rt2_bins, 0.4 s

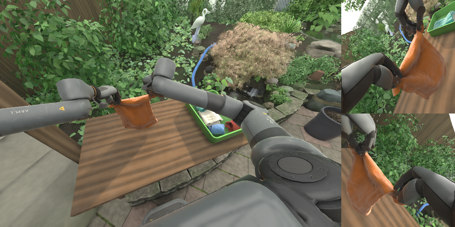R 633 -92 303, 15 -1 -99, 94 31 14, 1, tips 18 42 121, 25 60 124, 6 59 124, -13 54 121. L 636 95 282, 22 0 -98, -77 61 -17, 0, tips 16 -49 120, 24 -55 124, 6 -56 123, -13 -52 121. Base. Camera 126 -26 680, 64 -23 -73, -33 -94 0

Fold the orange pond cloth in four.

0 128 129 127 128 156 102 255 128 128 128 128 128 128 128 128 128 128 128 128 129 127 127 128 155 135 255 128 128 128 128 128 128 128 128 128 128 128 128 128 128 128
